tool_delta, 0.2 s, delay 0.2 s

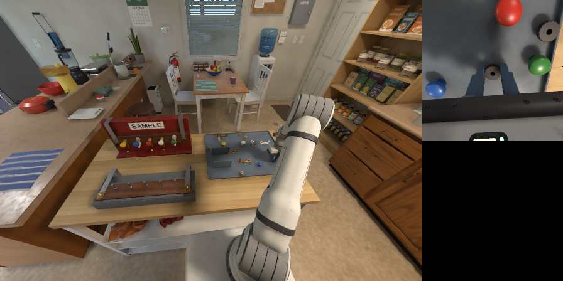R 400 707 579, 0 100 0, 99 0 10, 24. Base. Camera 731, 0 68 73, 100 0 0

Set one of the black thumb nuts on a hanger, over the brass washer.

R500495487500500497494 B500500500
